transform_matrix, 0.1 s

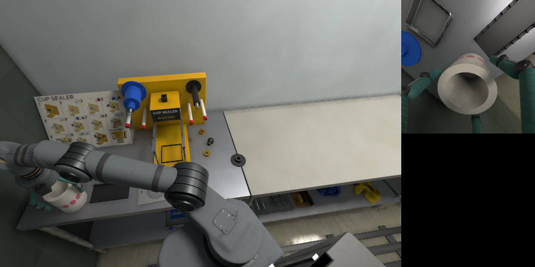R 564 462 84, 8 4 -100, -38 -92 -7, 126. Base. Head -31 48. Camera 7 129 807, 57 -34 -75, -51 -86 0
matrix: 0.921 -0.380 0.083 0.564 -0.384 -0.923 0.036 0.462 0.063 -0.065 -0.996 0.084; gripper: 0.126
base: 0.000 0.000 0.000
head: -0.536 0.846

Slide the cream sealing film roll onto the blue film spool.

matrix: 0.921 -0.381 0.083 0.564 -0.384 -0.922 0.036 0.462 0.062 -0.065 -0.996 0.085; gripper: 0.086
